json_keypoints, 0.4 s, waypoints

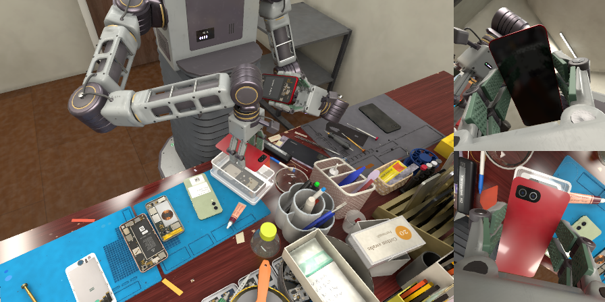R 539 -119 892, 1 7 -100, 35 -93 -6, 71. L 486 18 1025, -14 -85 51, -41 52 75, 71. Camera 999 -431 1505, -59 32 -74, 46 89 1
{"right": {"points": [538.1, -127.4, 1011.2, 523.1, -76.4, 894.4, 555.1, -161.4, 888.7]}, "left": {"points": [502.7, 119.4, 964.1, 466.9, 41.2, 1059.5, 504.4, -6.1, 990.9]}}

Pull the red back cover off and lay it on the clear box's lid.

{"right": {"points": [544.6, -116.9, 960.4, 530.3, -79.1, 840.3, 559.2, -155.2, 840.5]}, "left": {"points": [502.8, 119.7, 964.3, 469.0, 39.0, 1056.0, 502.5, -3.4, 994.6]}}
